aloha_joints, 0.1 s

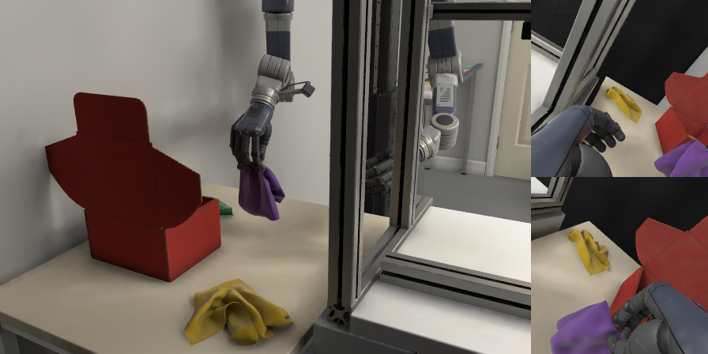R joints -14 3 -12 101 -16 -63 24, 467 -58 160, 11 1 -99, 99 9 11, 0, tips 16 40 123, 21 55 125, 4 54 125, -13 50 122, -28 51 109. L joints -6 -30 19 95 102 -38 -30, 374 160 145, 40 -84 -38, -90 -43 0, 50, tips 15 -14 124, 21 -79 125, 4 -79 125, -13 -80 122, -28 -81 110. Torso joints 742. Base. Camera 1452 559 549, -81 -49 -34, -51 86 -3
[-0.111, -0.532, 0.331, 1.655, 1.784, -0.659, -0.527, 0.52, 0.015, -0.014, 0.124, 0.021, -0.079, 0.125, 0.004, -0.079, 0.125, -0.013, -0.080, 0.122, -0.028, -0.081, 0.110, -0.252, 0.048, -0.218, 1.764, -0.283, -1.107, 0.420, 0.00, 0.016, 0.040, 0.123, 0.021, 0.055, 0.125, 0.004, 0.054, 0.125, -0.013, 0.050, 0.122, -0.028, 0.051, 0.109, 0.742, 0.000, 0.000, 0.000]

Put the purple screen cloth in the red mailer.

[-0.111, -0.532, 0.331, 1.655, 1.783, -0.659, -0.526, 0.52, 0.015, -0.014, 0.124, 0.021, -0.078, 0.125, 0.004, -0.079, 0.125, -0.013, -0.079, 0.122, -0.028, -0.081, 0.110, -0.213, 0.051, -0.186, 1.786, -0.220, -1.097, 0.325, 0.00, 0.016, 0.045, 0.121, 0.021, 0.049, 0.123, 0.004, 0.053, 0.124, -0.013, 0.050, 0.122, -0.028, 0.051, 0.109, 0.742, 0.000, 0.000, 0.000]
